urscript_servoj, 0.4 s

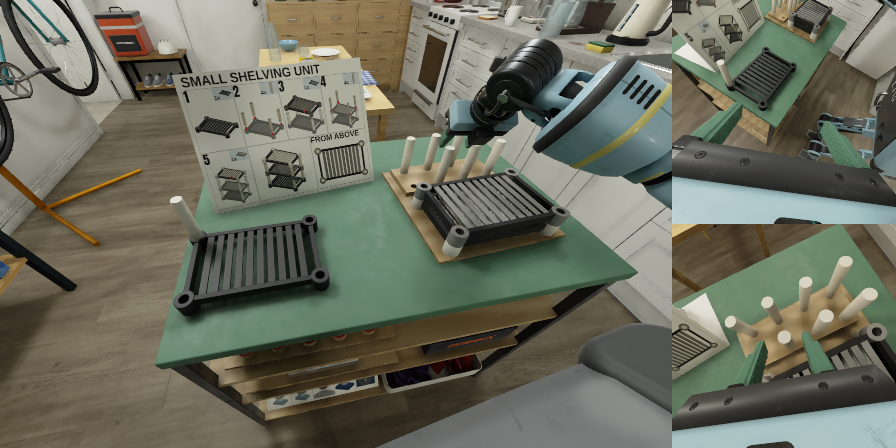R joints 107 61 -62 95 -123 81 48, 645 -439 147, 57 -18 -80, -31 -95 0, 49. L joints 72 62 3 124 -63 94 -17, 399 274 269, 22 -72 -66, -96 -29 -1, 110. Torso joints 334. Base. Head -17 46. Camera 214 -24 436, 66 -20 -72, -29 -96 0
servoj([1.8751, 1.0631, -1.0775, 1.6555, -2.1492, 1.4167, 0.8347]) # right
rq_move(142) # right
servoj([1.2639, 1.0784, 0.0555, 2.1630, -1.1065, 1.6418, -0.2911]) # left
rq_move(0) # left
set_torso([0.334])
set_base([0.000, 0.000, 0.0000])
set_head([-0.2992, 0.8044])

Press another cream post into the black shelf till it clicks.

servoj([1.8384, 1.0481, -1.0884, 1.6196, -2.1758, 1.3654, 0.8317]) # right
set_base([0.000, 0.000, -0.0004])
